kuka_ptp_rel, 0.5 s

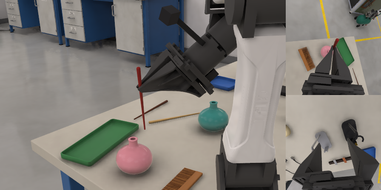R joints 1 27 73 83 91 0, 398 -295 916, -4 -2 -100, -2 100 -2, 75. L joints 33 -15 123 82 139 -55, 272 343 990, 33 69 -64, 94 -17 29, 4. Camera -254 651 1206, 81 -47 -36, -52 -85 -5

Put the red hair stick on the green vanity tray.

L: PTP_REL {A1 -11.45, A2 -1.88, A3 -2.66, A4 -8.12, A5 -17.74, A6 -8.39}
L: GRIP(0.0)
